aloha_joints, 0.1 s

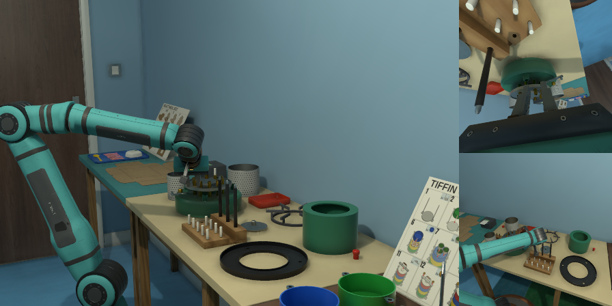R joints 51 -29 130 40 86 -103, 353 -129 154, 45 47 -76, -73 68 -1, 22. Camera -800 -1504 614, 68 71 -20, 72 -70 -2
[0.885, -0.498, 2.262, 0.707, 1.503, -1.801, 0.20]

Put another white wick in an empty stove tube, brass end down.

[1.016, -0.484, 2.321, 0.665, 1.553, -1.967, 0.20]
